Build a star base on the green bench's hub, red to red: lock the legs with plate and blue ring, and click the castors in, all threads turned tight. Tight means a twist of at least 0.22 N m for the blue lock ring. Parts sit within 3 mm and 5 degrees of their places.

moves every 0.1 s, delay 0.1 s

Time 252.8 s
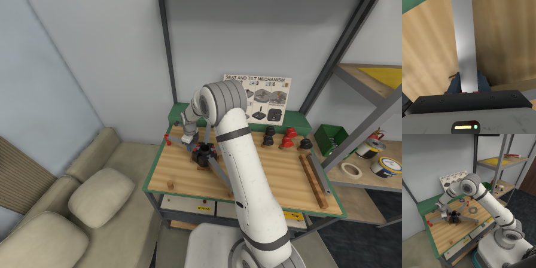C544 R487671393499600501542500591035e516553328

R500501500
hold
hold
R500502500500500500513
hold
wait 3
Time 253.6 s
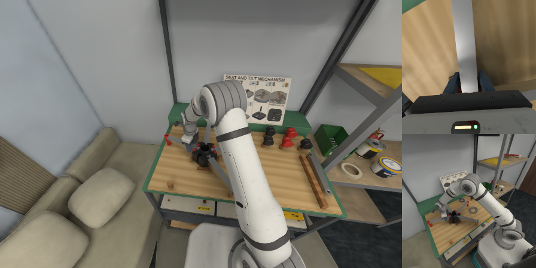C544 R487671393499600501542500591048e516553328

hold
R500495500
R500486500
R504473499500502500500
R509462498500506500500
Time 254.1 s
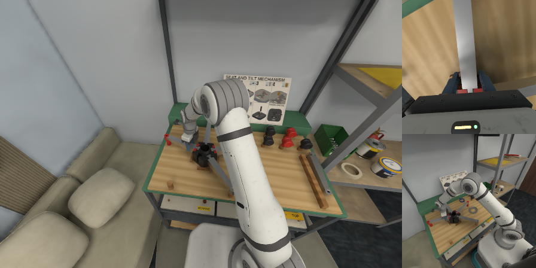C544 R487667393499600501542500591048e516551327

R523463496500516500500
R541475495501529500500
R553488494501539500500
R557494493501542500500
R558497492501543500500
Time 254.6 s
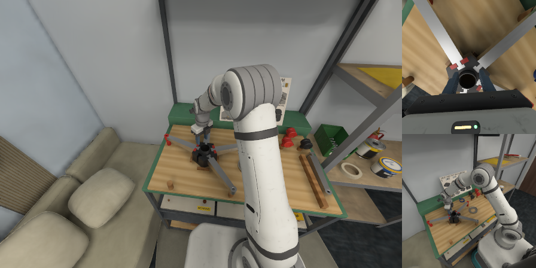C544 R506653391499600502580499561048e526540318

R558498492501543501500
R558498493501542501500
R558498493501542501500
R558498492501543501500
R558497493501543501500
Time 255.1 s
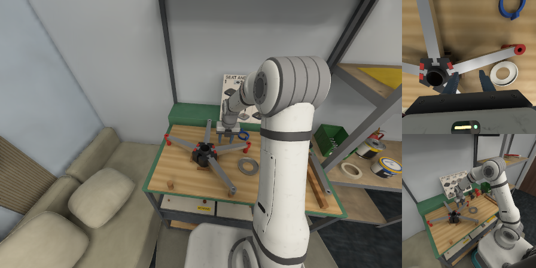C544 R538651387499600505599501485048e541535313

R558497493501542501500
R558498493501542502500
R558498493501542502500
R558498493501542502500
R557498493502542502500
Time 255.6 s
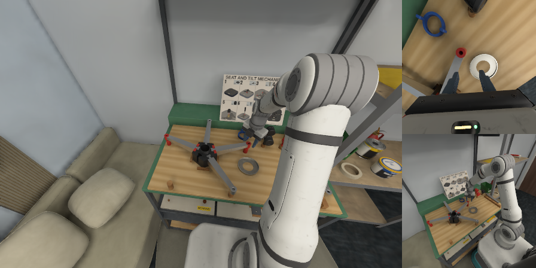C544 R570649383500600507558506419048e554533309

R558498492502543502500
R558498492501543503500
R558498493501542503500
R558498494502542503500
R557497493502542503500
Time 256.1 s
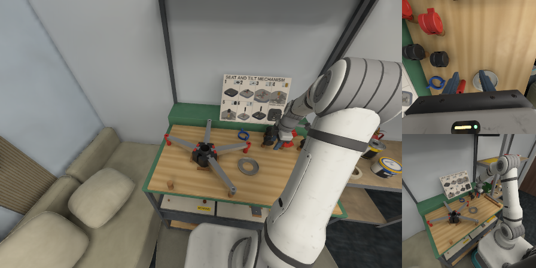C544 R602647379500600510481510402048e567534307

R558497493501542503500
R558498493501542503500
R558498493502543504500
R558498493502543504500
R558498493502542504500
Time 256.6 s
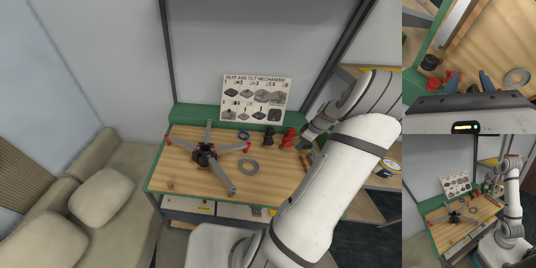C544 R633645376501599512416507446048e581539307

R558498493502542504500
R551506494502537504500
R539521495501528503500
R524530497501518502500
R510528499
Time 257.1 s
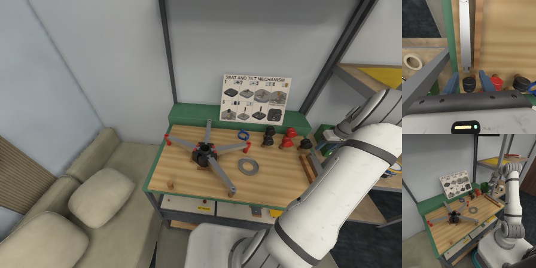C544 R659650373501599514400500508048e597549308

R501519500
R499509500500500499500
hold
R499500500500500500500
hold
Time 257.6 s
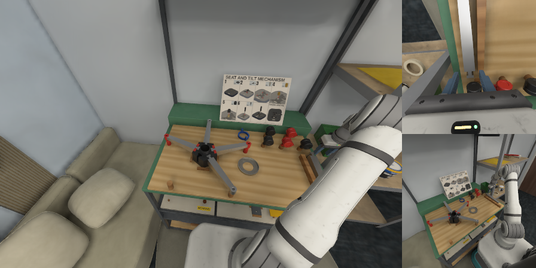C544 R661656372502599514401500512048e600553310

R500501500
hold
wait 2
R500511502500500500497
R500522504500500500497
R501529505
